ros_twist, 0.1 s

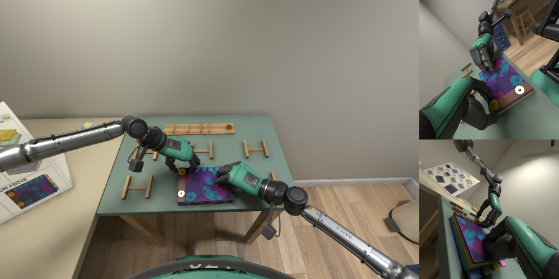R 359 -33 37, 35 55 -76, 39 65 65, 0, tips 14 49 121, 23 53 126, 4 52 127, -13 47 122, -27 49 109. L 398 86 45, 0 1 -100, -5 100 1, 34, tips 15 -22 124, 24 -71 125, 7 -71 125, -10 -40 66, -22 -39 60. Base. Head 0 48. Camera 96 0 564, 64 0 -77, 0 -100 0

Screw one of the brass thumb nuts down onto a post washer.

right_twist: {linear: {x: 0.000, y: 0.000, z: 0.000}, angular: {x: 0.00, y: 0.00, z: 0.00}}
right_gripper: {position: 0.000}
right_thumb: {thumb_x: 0.000, thumb_y: 0.000, thumb_z: 0.000}
right_index: {index_x: 0.000, index_y: 0.000, index_z: 0.000}
right_middle: {middle_x: 0.000, middle_y: 0.000, middle_z: 0.000}
right_ring: {ring_x: 0.000, ring_y: 0.000, ring_z: 0.000}
right_little: {little_x: 0.000, little_y: 0.000, little_z: 0.000}
left_twist: {linear: {x: -0.010, y: 0.002, z: 0.001}, angular: {x: 0.00, y: 0.00, z: 0.00}}
left_gripper: {position: 0.034}
left_thumb: {thumb_x: 0.000, thumb_y: 0.000, thumb_z: 0.000}
left_index: {index_x: 0.000, index_y: 0.000, index_z: 0.000}
left_middle: {middle_x: 0.000, middle_y: 0.000, middle_z: 0.000}
left_ring: {ring_x: 0.000, ring_y: 0.000, ring_z: 0.000}
left_little: {little_x: 0.000, little_y: 0.000, little_z: 0.000}
cmd_vel: {linear: {x: 0.000, y: 0.000}, angular: {z: 0.00}}
head: {pan: 0.00, tilt: 0.00}
